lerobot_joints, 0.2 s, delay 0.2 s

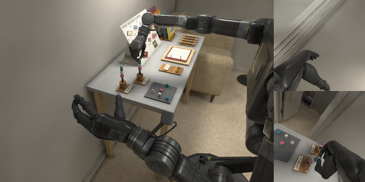R joints 82 29 -75 51 110 -74 -63, 605 -175 146, 0 0 -100, 18 98 0, 2, tips 18 34 105, 18 58 107, 6 44 71, -10 40 63, -21 39 57. L joints -3 35 24 125 45 -23 75, 475 362 336, 76 -65 5, -60 -73 -32, 96, tips 15 12 123, 21 -106 124, 4 -106 125, -13 -107 122, -28 -104 102. Torso joints 316. Base. Camera 221 640 662, 34 -69 -64, -90 -43 -2
{"right_j1.pos": 81.7, "right_j2.pos": 29.3, "right_j3.pos": -74.8, "right_j4.pos": 50.8, "right_j5.pos": 109.5, "right_j6.pos": -74.3, "right_j7.pos": -63.2, "right_grip.pos": 2, "right_thumb_x.pos": 17.7, "right_thumb_y.pos": 34.3, "right_thumb_z.pos": 105.4, "right_index_x.pos": 18.4, "right_index_y.pos": 58.5, "right_index_z.pos": 107.0, "right_middle_x.pos": 6.5, "right_middle_y.pos": 43.8, "right_middle_z.pos": 71.2, "right_ring_x.pos": -9.8, "right_ring_y.pos": 39.9, "right_ring_z.pos": 62.9, "right_little_x.pos": -20.8, "right_little_y.pos": 39.0, "right_little_z.pos": 56.7, "left_j1.pos": -3.1, "left_j2.pos": 35.0, "left_j3.pos": 23.7, "left_j4.pos": 124.7, "left_j5.pos": 45.1, "left_j6.pos": -23.1, "left_j7.pos": 75.2, "left_grip.pos": 100, "left_thumb_x.pos": 15.0, "left_thumb_y.pos": 12.0, "left_thumb_z.pos": 123.1, "left_index_x.pos": 21.1, "left_index_y.pos": -105.6, "left_index_z.pos": 124.2, "left_middle_x.pos": 4.0, "left_middle_y.pos": -106.2, "left_middle_z.pos": 125.3, "left_ring_x.pos": -12.6, "left_ring_y.pos": -106.9, "left_ring_z.pos": 121.5, "left_little_x.pos": -28.2, "left_little_y.pos": -104.4, "left_little_z.pos": 102.2, "t1.pos": 316.3, "forward.pos": 0.0, "left.pos": 0.0, "turn_left.pos": 0.0}

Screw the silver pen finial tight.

{"right_j1.pos": 82.1, "right_j2.pos": 38.6, "right_j3.pos": -80.1, "right_j4.pos": 72.0, "right_j5.pos": 93.4, "right_j6.pos": -56.3, "right_j7.pos": -19.4, "right_grip.pos": 0, "right_thumb_x.pos": 19.7, "right_thumb_y.pos": 52.0, "right_thumb_z.pos": 96.2, "right_index_x.pos": 21.5, "right_index_y.pos": 41.9, "right_index_z.pos": 97.8, "right_middle_x.pos": 6.5, "right_middle_y.pos": 43.9, "right_middle_z.pos": 66.1, "right_ring_x.pos": -9.8, "right_ring_y.pos": 39.9, "right_ring_z.pos": 59.0, "right_little_x.pos": -20.7, "right_little_y.pos": 39.4, "right_little_z.pos": 53.4, "left_j1.pos": -3.1, "left_j2.pos": 35.0, "left_j3.pos": 23.7, "left_j4.pos": 124.6, "left_j5.pos": 45.1, "left_j6.pos": -23.1, "left_j7.pos": 75.2, "left_grip.pos": 100, "left_thumb_x.pos": 15.0, "left_thumb_y.pos": 11.9, "left_thumb_z.pos": 123.1, "left_index_x.pos": 21.1, "left_index_y.pos": -105.6, "left_index_z.pos": 124.2, "left_middle_x.pos": 4.0, "left_middle_y.pos": -106.2, "left_middle_z.pos": 125.3, "left_ring_x.pos": -12.6, "left_ring_y.pos": -106.9, "left_ring_z.pos": 121.5, "left_little_x.pos": -28.2, "left_little_y.pos": -104.4, "left_little_z.pos": 102.2, "t1.pos": 316.3, "forward.pos": 0.0, "left.pos": 0.0, "turn_left.pos": 0.0}
